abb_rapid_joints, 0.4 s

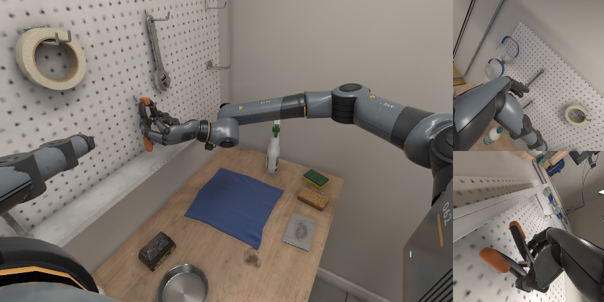R joints 65 61 -71 73 -121 -29 106, 778 -156 1312, 94 0 33, 1 100 -4, 51, tips 16 9 124, 26 77 125, 6 75 125, -14 43 56. L joints 9 86 40 126 -104 70 -58, 487 237 1542, 70 -67 -25, -66 -74 13, 96, tips 17 13 122, 29 -106 124, 6 -107 125, -18 -107 121. Torso joints 842. Camera 272 264 1655, 42 -69 -59, -86 -51 -2
T_ROB_R: MoveAbsJ [65.3,61.2,-71.1,72.8,-120.8,-29.0,106.2], vmax, fine, tool0;
T_ROB_R: g_MoveTo 50.8;
T_ROB_R: Set_thumb [16.0,8.7,123.7];
T_ROB_R: Set_index [26.3,77.2,124.6];
T_ROB_R: Set_middle [5.6,74.7,124.6];
T_ROB_R: Set_ring [-13.6,43.1,56.3];
T_ROB_L: MoveAbsJ [9.3,85.9,40.3,125.9,-104.4,70.0,-58.5], vmax, fine, tool0;
T_ROB_L: g_MoveTo 96.0;
T_ROB_L: Set_thumb [16.8,12.6,122.0];
T_ROB_L: Set_index [29.1,-105.9,123.5];
T_ROB_L: Set_middle [5.6,-106.9,124.6];
T_ROB_L: Set_ring [-18.0,-107.0,121.0];
Set_torso [841.6];

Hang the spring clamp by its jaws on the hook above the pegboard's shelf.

T_ROB_R: MoveAbsJ [65.2,61.2,-71.2,73.0,-120.8,-28.9,106.2], vmax, fine, tool0;
T_ROB_R: g_MoveTo 55.5;
T_ROB_R: Set_thumb [15.9,6.0,123.7];
T_ROB_R: Set_index [26.4,80.1,124.8];
T_ROB_R: Set_middle [5.6,77.6,125.1];
T_ROB_R: Set_ring [-13.5,43.2,56.4];
T_ROB_L: MoveAbsJ [9.4,86.0,40.3,125.8,-104.3,70.0,-58.5], vmax, fine, tool0;
